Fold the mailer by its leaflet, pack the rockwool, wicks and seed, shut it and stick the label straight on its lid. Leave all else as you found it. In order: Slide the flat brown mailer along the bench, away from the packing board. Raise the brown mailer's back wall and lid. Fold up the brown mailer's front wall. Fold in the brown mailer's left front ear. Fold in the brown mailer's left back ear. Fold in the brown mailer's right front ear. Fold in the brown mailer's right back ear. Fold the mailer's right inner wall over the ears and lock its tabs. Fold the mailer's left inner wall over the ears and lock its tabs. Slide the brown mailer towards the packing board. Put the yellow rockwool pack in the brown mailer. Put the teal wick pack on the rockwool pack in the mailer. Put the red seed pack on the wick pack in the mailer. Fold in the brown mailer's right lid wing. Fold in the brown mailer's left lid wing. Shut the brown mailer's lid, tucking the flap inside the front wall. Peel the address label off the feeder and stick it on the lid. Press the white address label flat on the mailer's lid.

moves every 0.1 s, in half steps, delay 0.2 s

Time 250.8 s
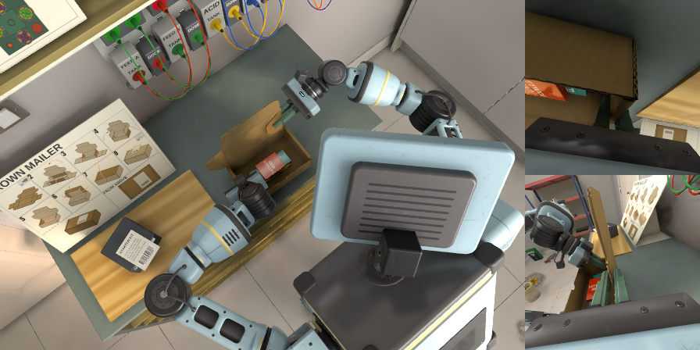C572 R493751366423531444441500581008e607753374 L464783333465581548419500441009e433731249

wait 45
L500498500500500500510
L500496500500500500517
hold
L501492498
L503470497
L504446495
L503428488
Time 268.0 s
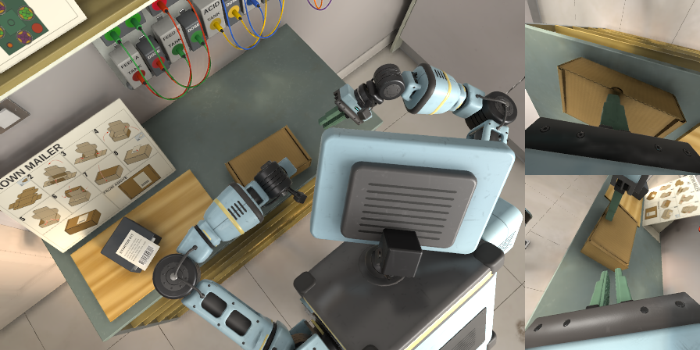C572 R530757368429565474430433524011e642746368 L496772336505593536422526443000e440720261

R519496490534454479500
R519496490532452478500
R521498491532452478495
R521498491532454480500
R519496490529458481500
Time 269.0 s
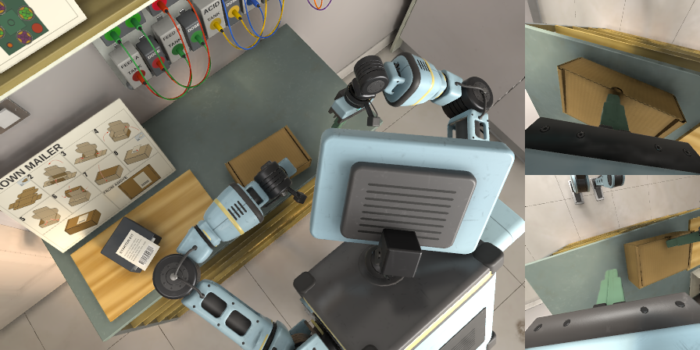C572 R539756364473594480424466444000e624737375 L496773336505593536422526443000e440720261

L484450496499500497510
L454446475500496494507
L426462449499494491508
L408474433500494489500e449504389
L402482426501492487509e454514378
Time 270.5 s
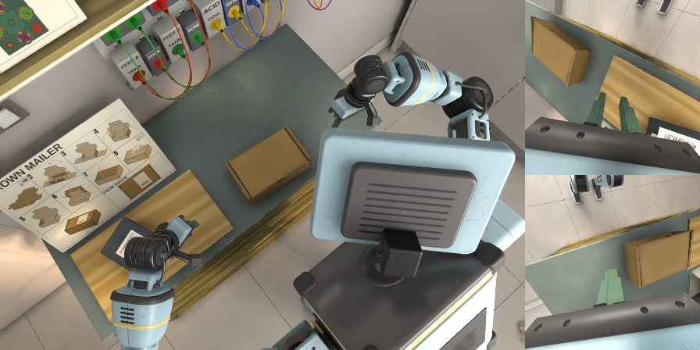C572 R539756364473594480424466445000e624737375 L434755289526588539443547432029e429726193

L409504427516492483500e521512442
L413514426523490479500
L416522430530488478500
L419526433535488477500
L429524439532490478500
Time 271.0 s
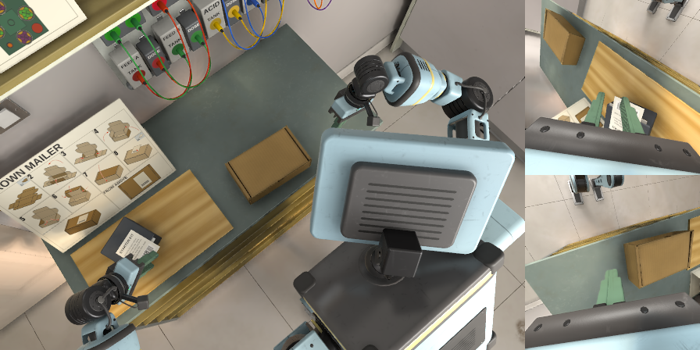C572 R539756364473594480424466445000e624737375 L412756271536577553457564436029e434729181

L446520452526492484500
L469512475514496493500
L490504492505498498500
hold
hold
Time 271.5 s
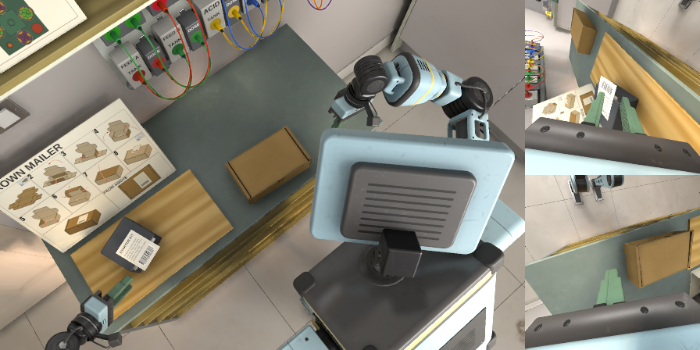C572 R539756364473594480424466445000e624737375 L397760258541557571471582451029e437731174

L500502500
hold
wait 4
Re501500498 Le499510502
hold
hold
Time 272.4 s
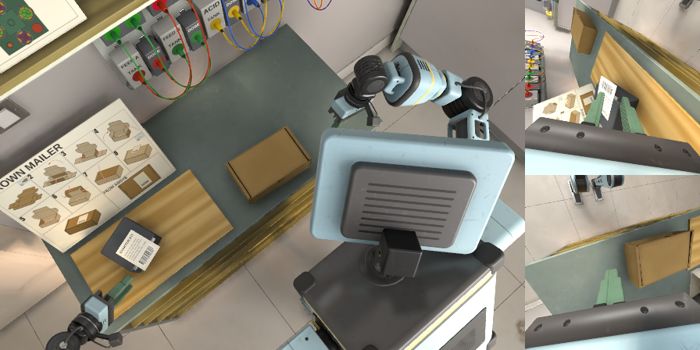C572 R539756364473594480424466445000e624737375 L398760259540557571471582451029e437732174

L500496500500500500500
Le501500503
hold
hold
hold
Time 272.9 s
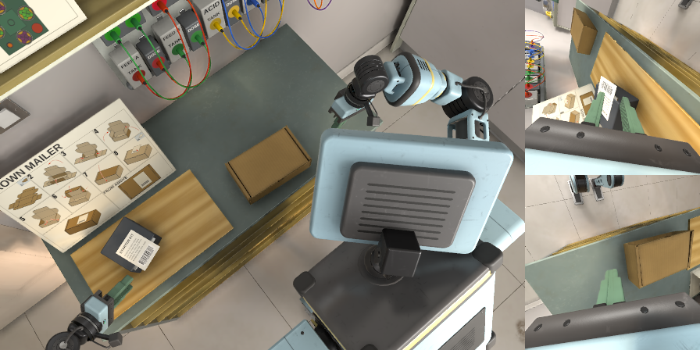C572 R539756364473594480424466445000e624737375 L398761258541558571471582450029e437733174

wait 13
L503518508516498491500
L509536516531498482500
L512540520533498481500
Re509480493 L516526526535498484500e524724553
L519522529534496486500e548768607
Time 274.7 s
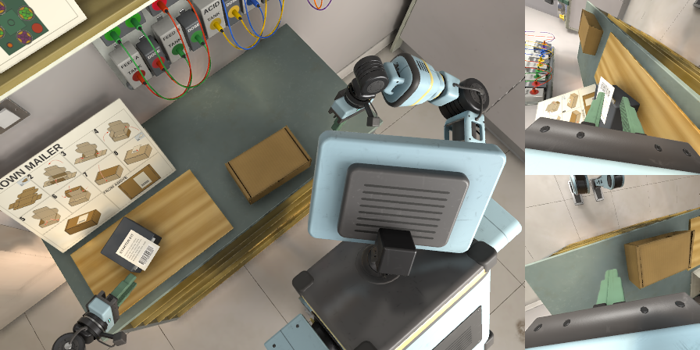C572 R539756364473594480424466445000e623740376 L399766261544548576478588457029e437737174

Re507492494 L515546517531490482500e556766596
L501580496527478476500e569758575
L491592479521472474471
L484574465516470476500
L486550464
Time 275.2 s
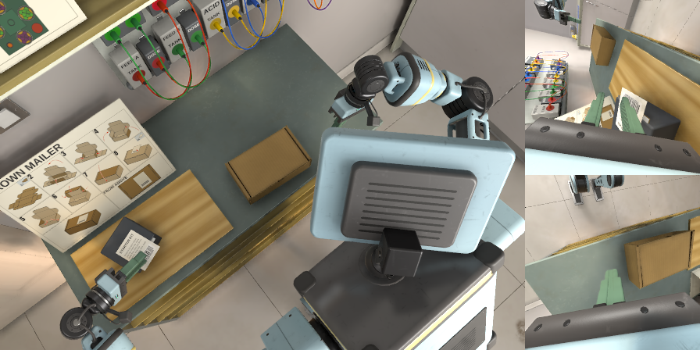C572 R539756365473594480424466445000e624737375 L406762275553537577476593472024e437762188

hold
hold
hold
hold
hold
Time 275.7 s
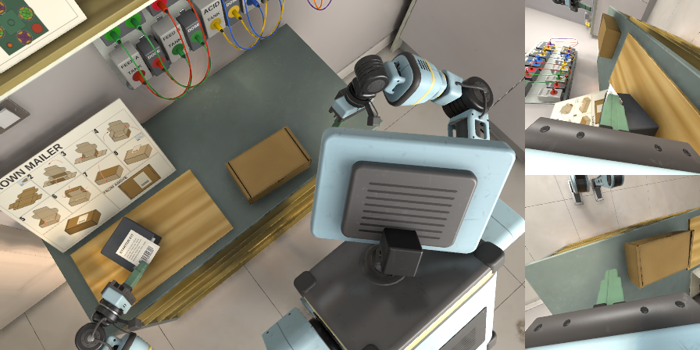C572 R539756365473594480424466445000e624737375 L405768271546528584487596475000e444776190

L500484496495502502500
L504462500494502504500
L521438513488506508500
L543432532485510511500
L567448553487514510500
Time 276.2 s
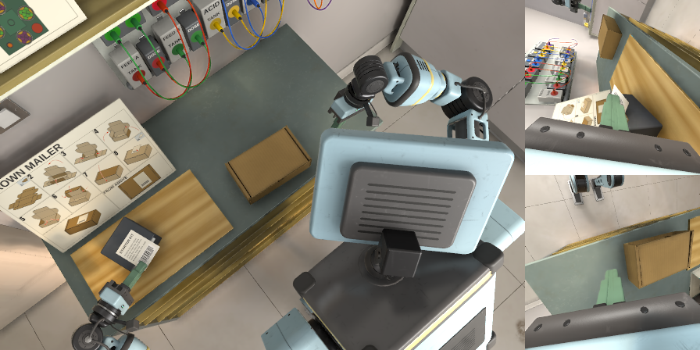C572 R539756364473594480424466445000e624737375 L405763271547531583485595473000e443774189

L587470569491514505500
L594482576495514502500
L596484577497514501500
L598488578499516502500
L598490578499516502500
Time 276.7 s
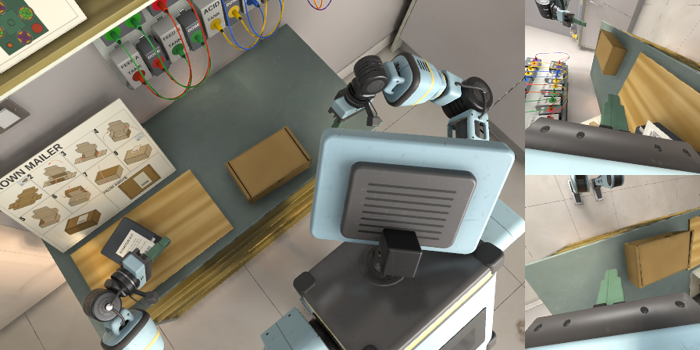C572 R539756364473594480424466445000e624737375 L429753290555542572475591466000e438770198

L598494578499514502500
L598496574499514502500
L600500572500516500500
R498500499502496501500 L600504572500516500500
R490502498507482505500 L601508571500514500500
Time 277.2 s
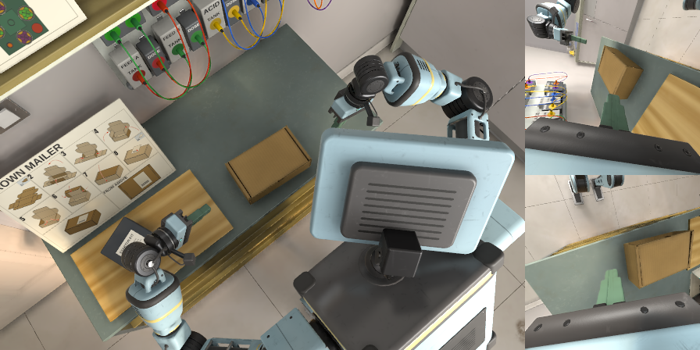C572 R539756364473594480424466445000e624737375 L455751310564544563468590469000e437773216

R483502495513468510500 L601510571500514500500
R478504496516460513500 L601510571501516498500
R478504496518454514500 L600512568501516498500
R476504495520450514500 L593516563502512501500e536514577
R476502495522448515500 L581520556502510501500
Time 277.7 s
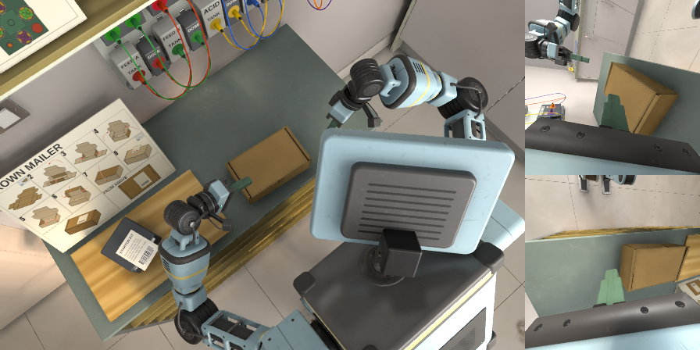C572 R535756364471594482447469422000e620739376 L483754329573544553465590474000e443776239

R476502495521446517500 L556528538
R478502496521444517500 L530538521500502500500
R479502494524442516500 L512542507
R481502494524442516500e496504500 L504536501
R480502496523444518500e494504500 L500522500
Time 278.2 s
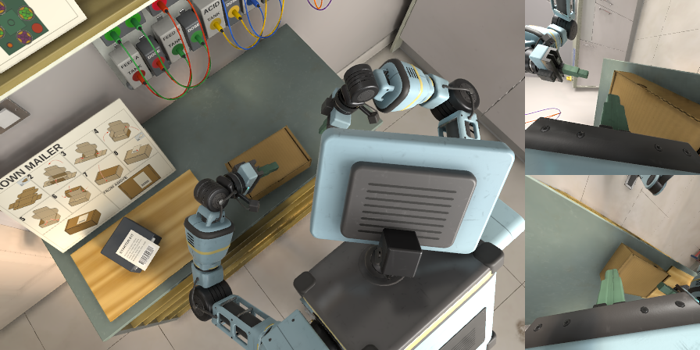C572 R529757362466593485492481402000e617741376 L496761338575544549463590476000e449780248

R480502496523442518500e494506500
R483504495524442516500
R482502497524444516500
R482502497523444518500
R482502497523442518500
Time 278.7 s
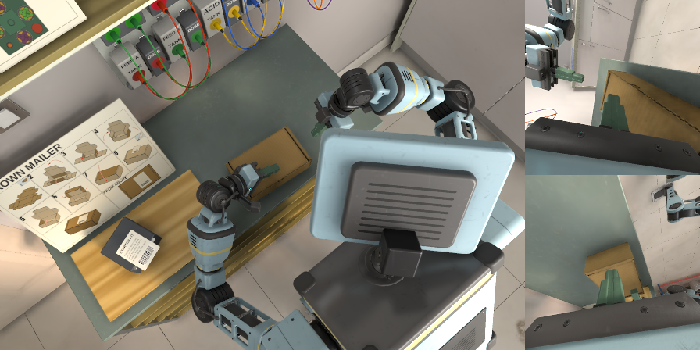C572 R524758361460591485545505411000e615742376 L496765338575544549463590476000e450782246

R483502495523442518500
R481502494524444516500
R480504496524442516500
R480502496523442518500
R480502496523442518500
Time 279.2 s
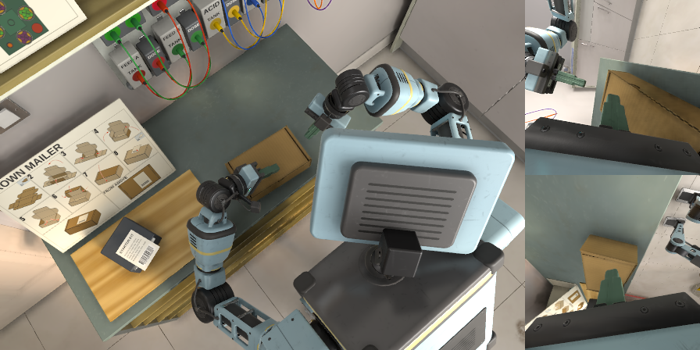C572 R519758360456588481581530449000e612745375 L496765338575544549463590476000e450782246

R478502496524444516500e485502500
R476502495524444516500e478500500
R478502496522446515500e479504498
R478504496520450514500e479506498
R476504495518454514500e479504498
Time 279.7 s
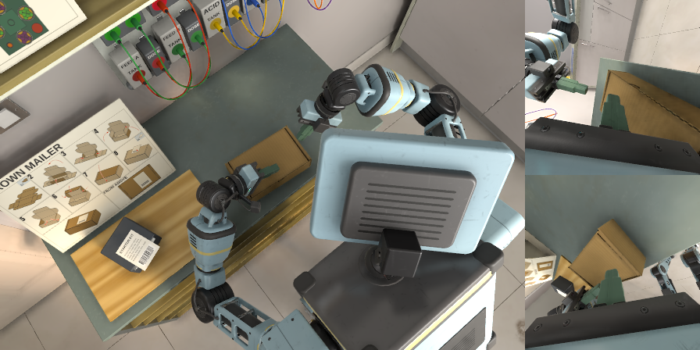C572 R512759359455586475587549510000e606747375 L496765338575544549463590476000e450782246

R476504495518456514500
R478502496516462513500
R488502497510476506500
R496500499
hold
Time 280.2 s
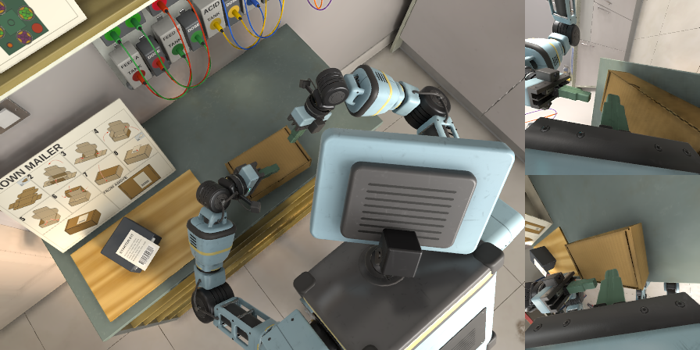C572 R507760358456585471571553546000e600748374 L496765338575544549463590476000e450782246

hold
L481482484
L461462467
L440450450500498500500
L428452439500496500510
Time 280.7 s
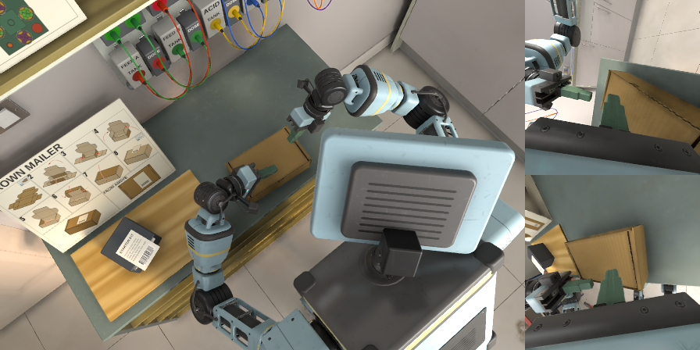C572 R507760358456585471571553547000e600748374 L493763336575544549463590476000e450781245

L413466431500492500508
L409482427498488499511
L403494425497486501500
L400498426499486502517
L399498425499484502500
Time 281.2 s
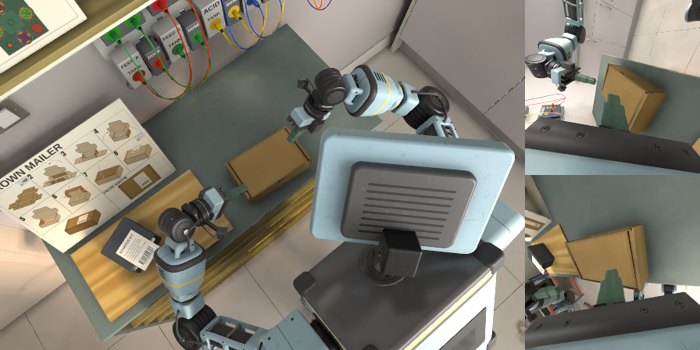C572 R507760358456585471571553547000e600748374 L469754317570545556465590472001e439775225

L399498425497484501506e493486422
L400500426497484501500
L399500425499484502505
L400500426499486502500
L402500426497486501503
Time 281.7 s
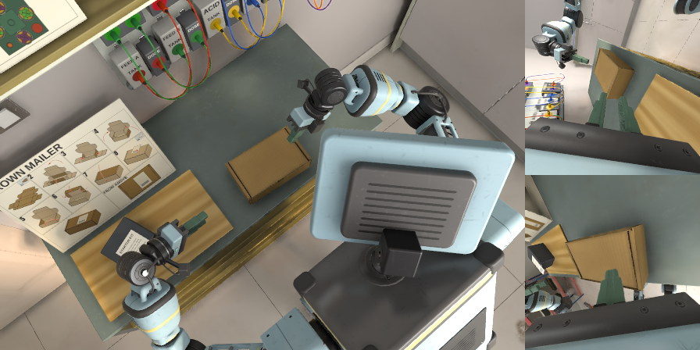C572 R507760358456585471571553547000e600748374 L442753296560546565469589466027e437771203

L408506429498486499500
L410512429500486500500
L412518428502486501500
L415522427501486498500
L419526429501486498500
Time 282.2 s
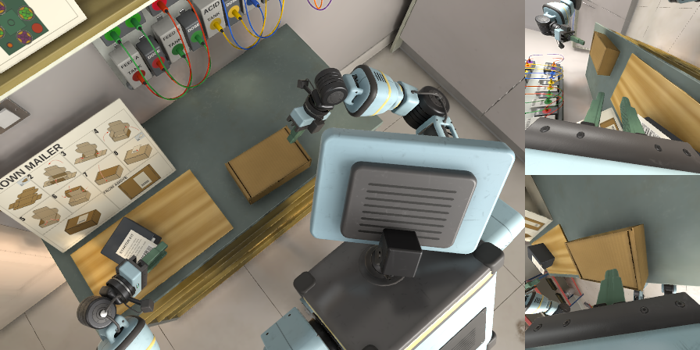C572 R507760358456585471571553547000e600748374 L417755276551546573473589463030e438766189

L425526435503488499500
L442534451505490498500
L464540473509492495500
L488546497512496492500
L504544517514498493500
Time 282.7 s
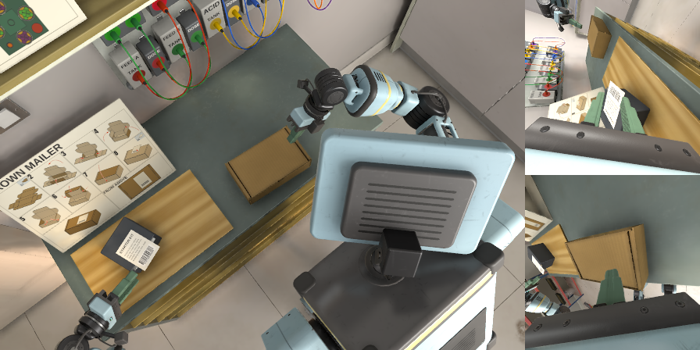C572 R507760358456585471571553547000e600748374 L400762261545542579479591464030e440765185

L514530529511500494500
L518512535508500497500
L520504536505500498500
L520504532503500497500
L512502520503500497500
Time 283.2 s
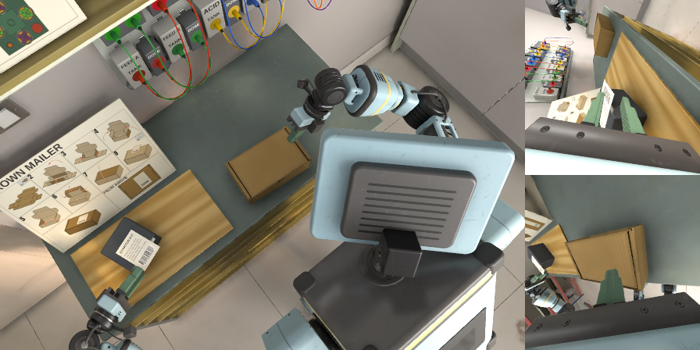C572 R507760358456585471571553547000e600748374 L403769268546531583485595473030e443774188

L503500508
hold
hold
L501500498500500500480
hold
L500500500
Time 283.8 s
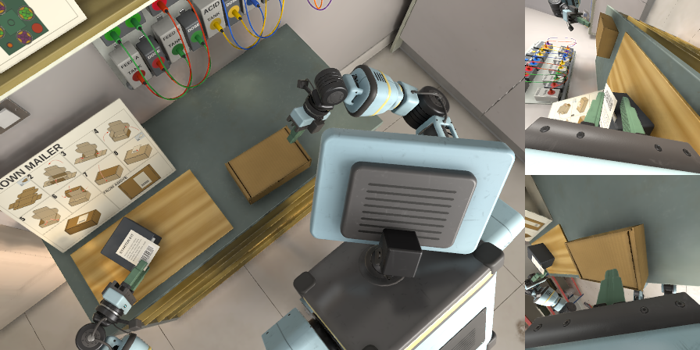C572 R507760358456585471571553547000e600748374 L404770271546529584486596474030e444775189

hold
L500500500500500500491
hold
hold
hold
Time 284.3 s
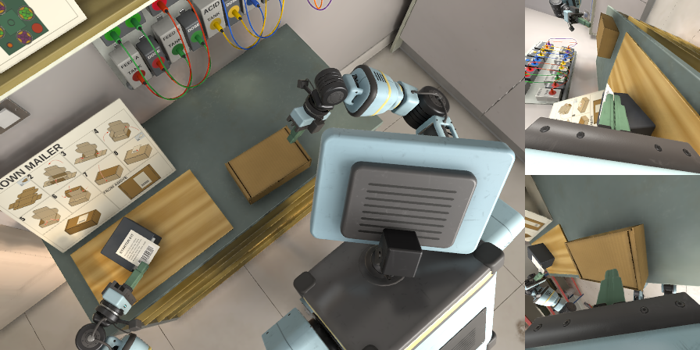C572 R507760358456585471571553547000e600748374 L404769271546529584486596475000e444775189

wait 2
L500502500
L500496500
L500488500
L500478500
L501474498
L501470498
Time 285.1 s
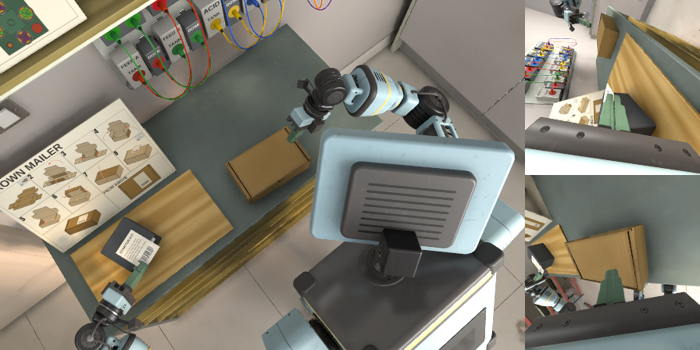C572 R507760358456585471571553547000e600748374 L404768271546529584486596475000e443774189

L498476499
hold
L500498500
hold
hold
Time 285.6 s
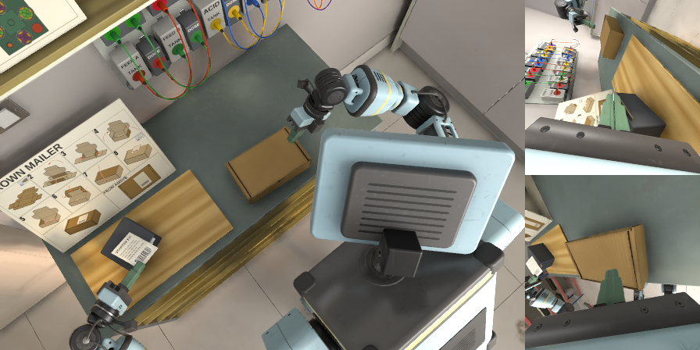C572 R507760358456585471571553547000e600748374 L404762271546529584486596474000e442772189

L515478510491504505500
L533458524486508509500
L559456545486512509500
L582470563489514506500
L594478576494516504500
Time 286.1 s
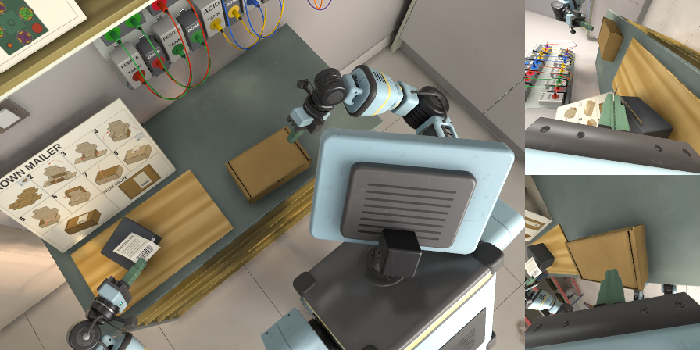C572 R507760357456585471571553547000e600748374 L408758273548535581482594470000e440769189

L597484580497516503500
L599488581497514501500e494518558
L600490579497514501500
L602492579499516502500
L601496577499516502500
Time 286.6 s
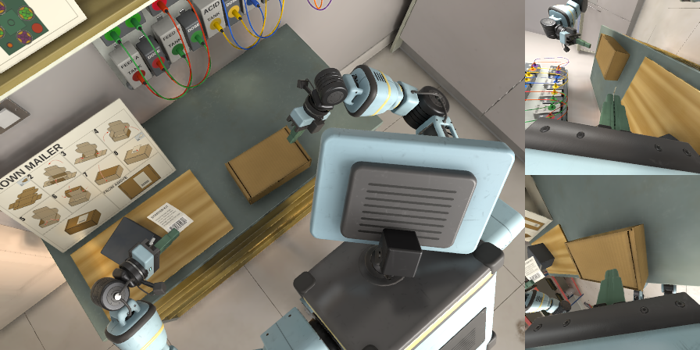C572 R507760358456585471571553547000e600748374 L432752292556543571474590466000e437770199

L601500575500514500500
L604504574500516500500
L605508572500516500500
L603510571500516500500
L603510571501514498500
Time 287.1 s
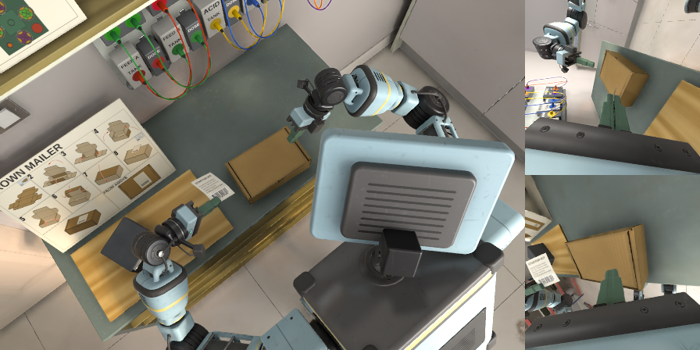C572 R507760358456585471571553547000e600748374 L459752313565544561468590469000e438773219

L603512571503514499500
L596516566502514501500
L583518557500512500500
L559528541
L536540523500502500500
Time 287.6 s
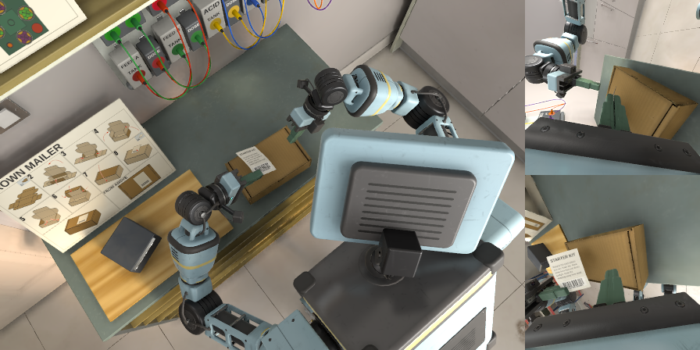C572 R507760358456585471571553547000e600748374 L487755332573544552464590475000e444777242

L514542508
L503536503
L499522502
hold
hold
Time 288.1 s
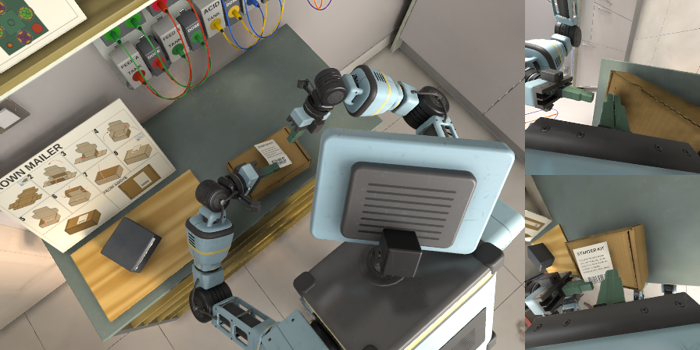C572 R507760358456585471571553547000e600748374 L496765338575544549463590476000e450781246

hold
hold
R482510486495500507500
R463522474493500512500
R460528471493500512500
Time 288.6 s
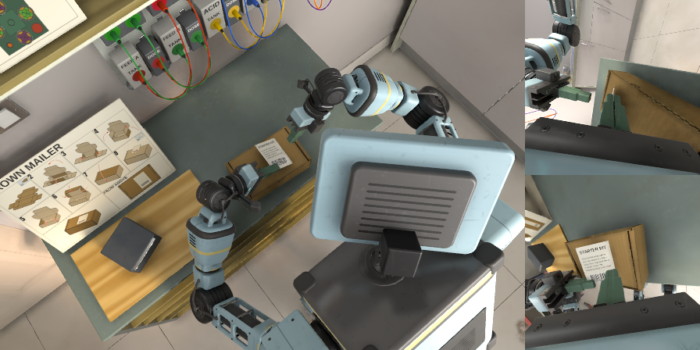C572 R507760357456585471571553546000e600749374 L496765338575544549463590476000e450781246

R470528477494500510500
R486532488
R495532496
R498524499
R500512500 L500500500500500500510
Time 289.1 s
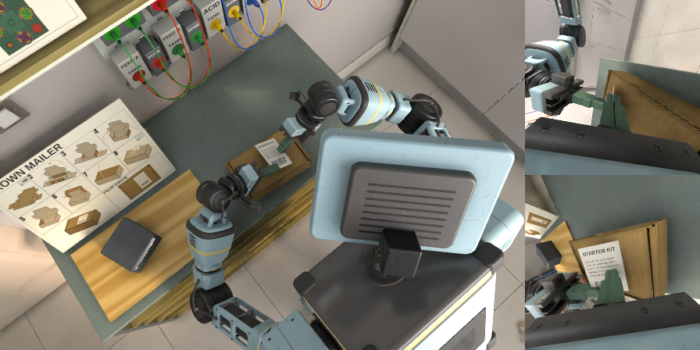C572 R499767352449579466566561543000e598755372 L496765338575544549463590476000e450781246

L500500500500500500508
hold
R500502500
L500498500500500500508
hold
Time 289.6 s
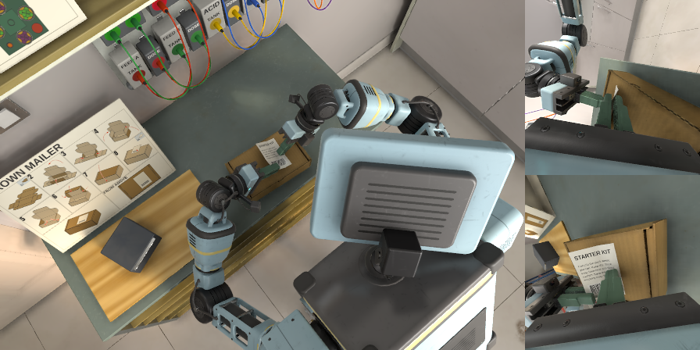C572 R499770352449579466566561544000e598757372 L496765339575544549463590476006e450781246

L497496497
L482494486
L466494478
L458496477495500507500
L454496480489500517495
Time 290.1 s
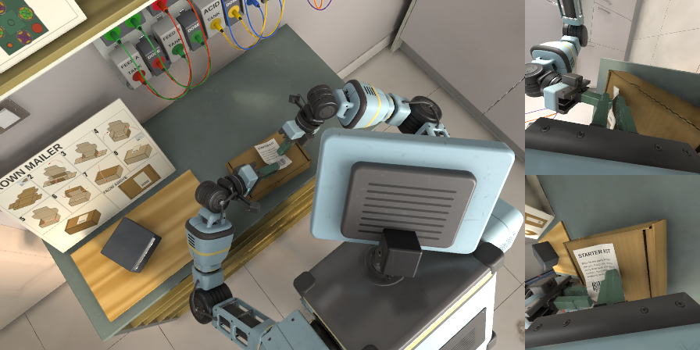C572 R499770352449579466566561543000e598757372 L493764337575544549463590476014e448780243

L455498484482500529500
L453502488473500541495
L452502490468500548500
L452502491467500549495
L455504495467500549500
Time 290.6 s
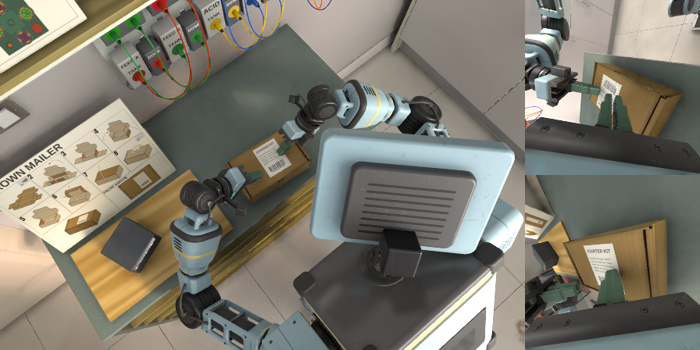C572 R499770352449579466566561543000e598757372 L481764332561568540443573462005e440766246

L458510498470500548500e491422538
L466518504475500540500e493432527
L475526507483500527500e495448517
L486536509490500515500e500478511
L490538509494500509500
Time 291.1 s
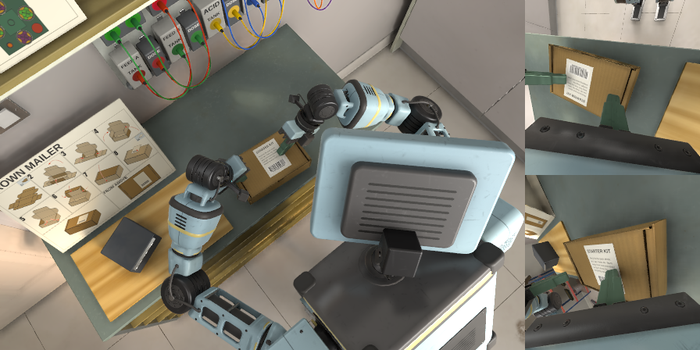C572 R499770352449579466566561543000e598757372 L470767331527595518421533448000e438748255

L496540505
R499500504 L499534502
R487496516 L498532499
R475492531
R473498530
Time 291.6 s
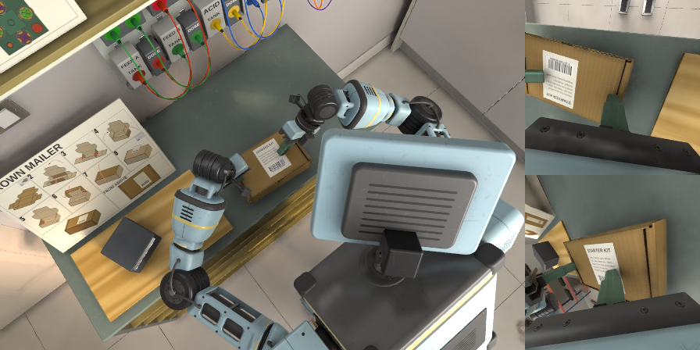C572 R499770352449579467566561544000e597756372 L469773333522596515419526447000e438748255

R477508521
R467510497
R453506477
R444504467e454494490
R449504467e457492489
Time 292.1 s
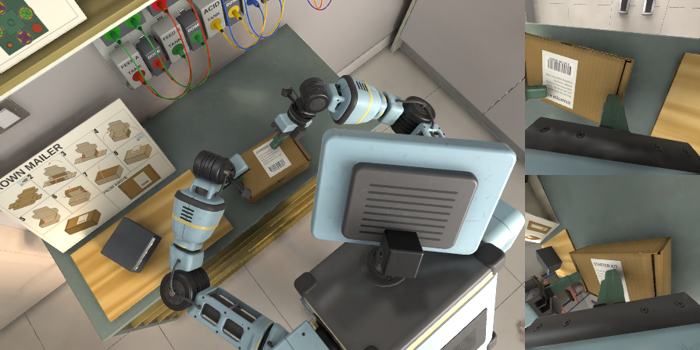C572 R491770355449579466566561544000e589756370 L469773333522596515419526447000e438748255

R475502466
R501502466
R520504471
R530502480
R536502501
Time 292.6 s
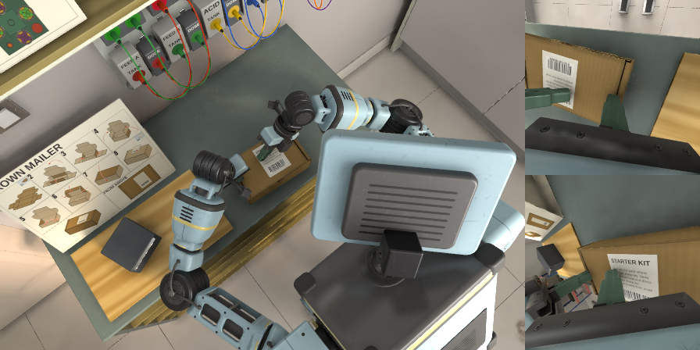C572 R484770347449579467566561544000e584755369 L468773333522596515419527447000e438748255

R539502522
R543502532
R543500528
R538498509
R531500487
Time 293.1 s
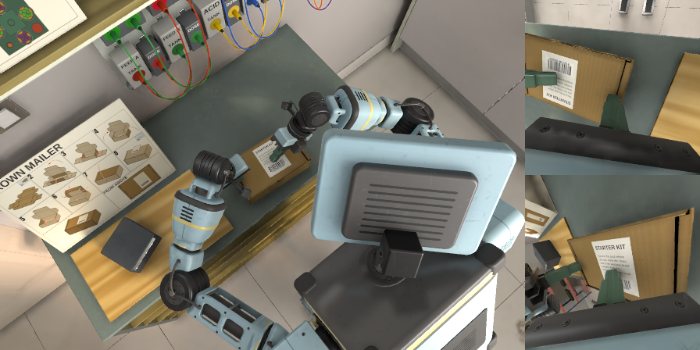C572 R496770349448579467566561543000e596757371 L468773333522596515419526447000e438748255

R522502472
R513504468
R486506466
R460504467e463500496
R444502467e447494494
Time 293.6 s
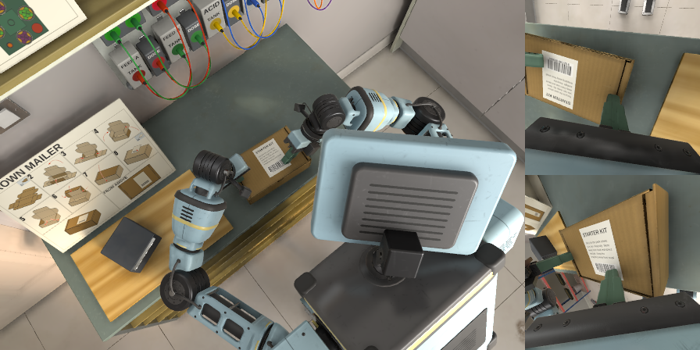C572 R503770344449579467566561544000e601758372 L468773333522596515419526447000e438748255

R446502468
R465502480
hold
hold
hold
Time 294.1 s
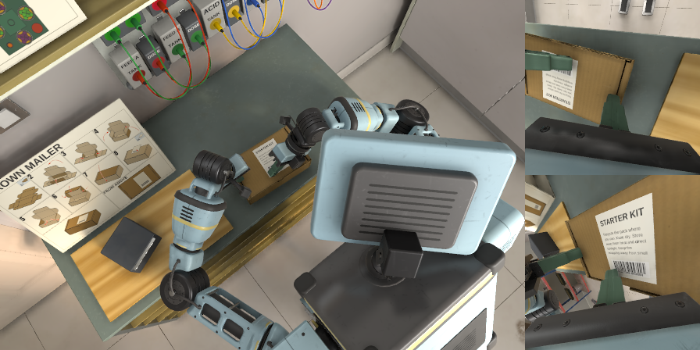C572 R492770335449579467566561544000e589758370 L468773333522596515419527447000e438748255

hold
hold
R497502503
R496504505
hold
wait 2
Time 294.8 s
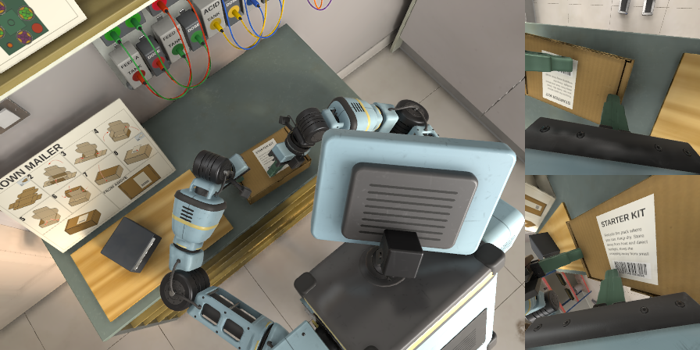C572 R492771336449579467566561544000e589758370 L468773333522596515419526447000e438748255

R497506503
R497510501
R497510501
R497510501
R497510501498500499500
hold
R500510504
R520510519
